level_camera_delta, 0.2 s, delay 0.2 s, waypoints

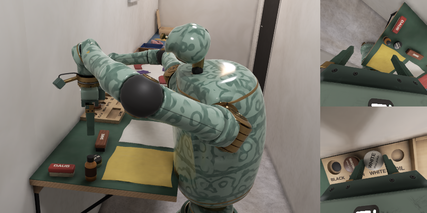R -296 604 1672, -35 94 3, 10 0 99, 54. L -189 413 892, 0 100 0, -23 0 97, 110. Base. Camera 674, 2 36 93, 100 -6 0

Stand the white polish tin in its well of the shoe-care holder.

R502505500500500500496 L500500500
